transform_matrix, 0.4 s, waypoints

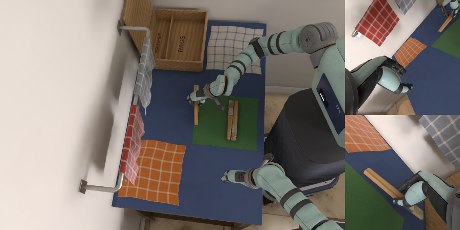R 524 -245 61, 11 -4 -99, 94 -31 12, 16, tips 12 20 105, 17 48 106, 3 50 105. L 478 139 193, 0 0 -100, -93 37 0, 32, tips 13 -17 105, 18 -61 105, 3 -62 106. Base. Camera 645 332 1364, -1 -39 -92, -97 23 -9
right matrix: 0.315 0.942 0.113 0.524 0.949 -0.313 -0.036 -0.245 0.002 0.119 -0.993 0.061; gripper: 0.016; thumb: 0.012 0.020 0.105; index: 0.017 0.048 0.106; middle: 0.003 0.050 0.105
left matrix: -0.373 -0.928 0.002 0.478 -0.928 0.373 -0.004 0.139 0.003 -0.003 -1.000 0.193; gripper: 0.032; thumb: 0.013 -0.017 0.105; index: 0.018 -0.061 0.105; middle: 0.003 -0.062 0.106
base: 0.000 0.000 0.000

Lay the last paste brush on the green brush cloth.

right matrix: 0.337 0.938 0.075 0.425 0.941 -0.336 -0.028 -0.177 -0.001 0.080 -0.997 0.062; gripper: 0.001; thumb: 0.014 0.036 0.102; index: 0.017 0.037 0.102; middle: 0.003 0.047 0.104
left matrix: -0.373 -0.928 0.002 0.478 -0.928 0.373 -0.004 0.140 0.003 -0.003 -1.000 0.193; middle: 0.003 -0.061 0.106
